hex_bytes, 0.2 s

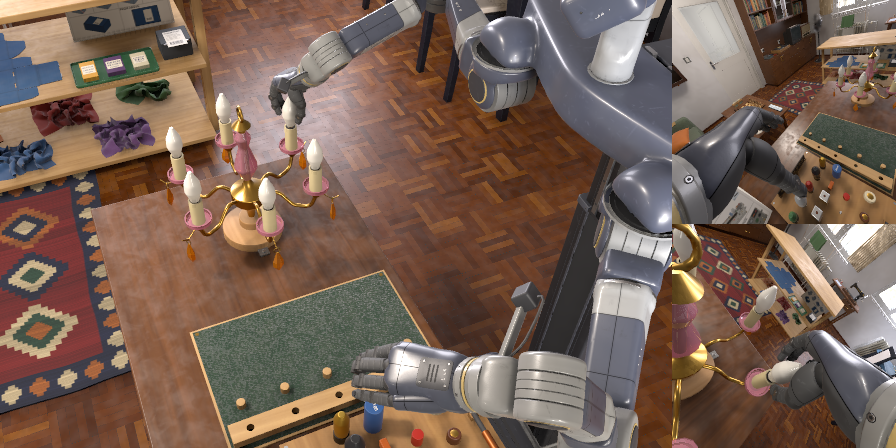R -102 974 1294, 0 100 4, -71 -3 70, 38, tips 15 20 124, 24 74 126, 6 73 126, -10 41 59, -21 39 54. L 94 785 499, -7 91 42, 97 16 -20, 96, tips 15 12 123, 21 -106 124, 4 -106 125, -13 -107 122, -28 -104 102. Base. Camera 1217, 0 72 70, 100 0 0

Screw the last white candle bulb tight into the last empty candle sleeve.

7F77F780B8087FA3839867FE80B80D8008008008008127FE8017F07F98027F17F7800800800800800800000800800800800800800800800800800800800800800800800800800
